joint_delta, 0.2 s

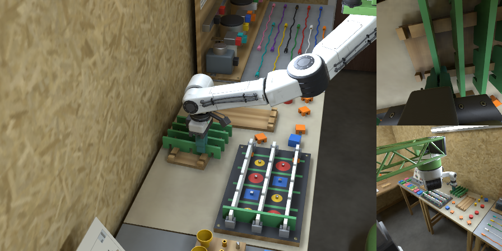R joints -62 71 98 59 -78 -73 4, 842 260 44, 0 0 -100, -8 -100 0, 8. Torso joints 553. Base. Camera 474 1520 1081, 25 -77 -59, -96 -28 -4

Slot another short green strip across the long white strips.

R496517511515483499491492 B500500500
